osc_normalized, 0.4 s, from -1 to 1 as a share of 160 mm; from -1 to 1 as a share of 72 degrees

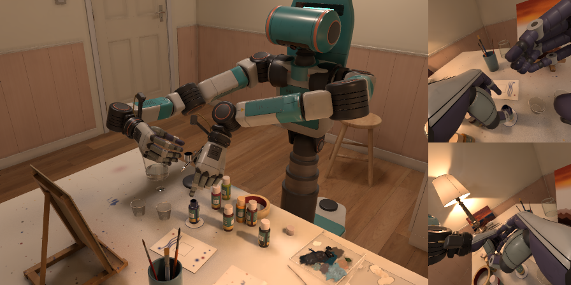R 668 -46 950, -61 71 -35, 73 68 8, 47, tips 15 17 122, 21 78 123, 4 78 123, -13 79 119, -28 80 107. L 677 19 849, 24 -30 -92, -78 -62 0, 18, tips 15 -21 122, 15 -74 123, 7 -35 83, -8 -30 74, -18 -30 66. Camera 1258 627 1398, -66 -61 -44, -68 74 0

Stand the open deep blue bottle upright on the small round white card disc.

[0.000, 0.000, 0.000, 0.000, 0.000, 0.000, 0.00, 0.000, 0.000, 0.000, 0.000, 0.000, 0.000, 0.000, 0.000, 0.000, 0.000, 0.000, 0.000, 0.000, 0.000, 0.000, 0.003, 0.001, 0.224, 0.000, 0.000, 0.000, 0.60, 0.000, 0.000, 0.000, 0.000, 0.000, 0.000, 0.003, -0.008, 0.021, 0.000, -0.004, 0.017, -0.001, -0.005, 0.007]
